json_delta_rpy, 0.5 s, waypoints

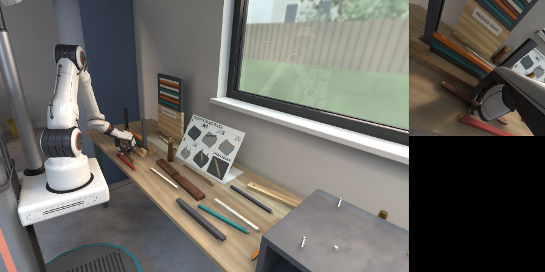R 387 413 784, 9 1 -100, 100 3 9, 13, tips 20 48 177, 33 83 178, 9 82 178, -14 57 94, -30 56 84. Base. Camera 71 -948 1461, 52 77 -38, 84 -54 5

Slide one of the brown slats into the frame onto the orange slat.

{"arm": {"position": {"x": 1.8, "y": -1.4, "z": -1.4}, "rotation": {"roll": -0.3, "pitch": -0.6, "yaw": -0.2}, "grip": 0.00, "thumb": {"thumb_x": 4.5, "thumb_y": 35.3, "thumb_z": -13.5}, "index": {"index_x": -3.3, "index_y": -16.6, "index_z": -6.6}, "middle": {"middle_x": -1.5, "middle_y": -15.4, "middle_z": -7.8}, "ring": {"ring_x": 0.1, "ring_y": -0.1, "ring_z": -6.6}, "little": {"little_x": 0.9, "little_y": 1.1, "little_z": -6.1}}, "base": {"forward": 0.0, "left": 0.2, "turn_left": 0.0}}
